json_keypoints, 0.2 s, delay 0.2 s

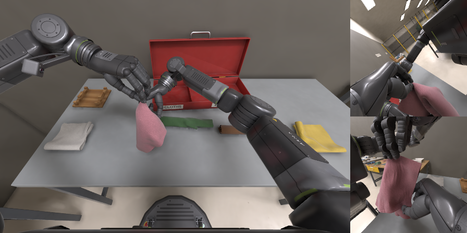R 378 92 1021, -72 1 -69, -19 96 21, 14, tips 15 27 124, 15 67 125, 7 44 75, -10 40 66, -21 39 60. L 349 95 1156, -13 -45 -88, 25 85 -47, 0, tips 15 -44 121, 21 -56 125, 4 -55 124, -12 -52 122, -28 -54 109. Base. Head 0 49. Camera 85 2 1396, 64 0 -77, 0 -100 0
{"right": {"points": [464.7, 91.1, 1103.8, 381.0, 76.0, 1017.5, 374.8, 108.2, 1024.4], "thumb": [15.5, 26.8, 124.3], "index": [15.4, 67.1, 125.1], "middle": [6.6, 43.6, 74.6], "ring": [-9.8, 39.9, 66.2], "little": [-20.9, 39.0, 60.0]}, "left": {"points": [364.8, 149.3, 1261.9, 351.6, 103.9, 1151.1, 346.6, 87.0, 1160.5], "thumb": [15.4, -43.6, 121.3], "index": [21.2, -55.6, 124.9], "middle": [4.5, -54.5, 123.6], "ring": [-12.1, -51.7, 121.7], "little": [-27.8, -53.9, 109.3]}, "base": [0.0, 0.0, 0.000], "head": [0.000, 0.849]}

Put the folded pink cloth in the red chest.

{"right": {"points": [463.9, 90.9, 1103.5, 379.4, 80.3, 1018.1, 374.9, 103.5, 1023.1], "thumb": [14.5, 33.6, 124.3], "index": [15.4, 61.1, 125.1], "middle": [6.5, 43.7, 74.9], "ring": [-9.4, 40.0, 65.9], "little": [-20.6, 39.0, 60.0]}, "left": {"points": [364.7, 149.4, 1262.0, 351.6, 104.1, 1151.2, 346.6, 87.1, 1160.5], "thumb": [16.7, -54.1, 117.2], "index": [19.9, -46.7, 121.7], "middle": [4.8, -53.1, 122.5], "ring": [-12.1, -51.6, 121.7], "little": [-27.8, -53.8, 109.3]}}
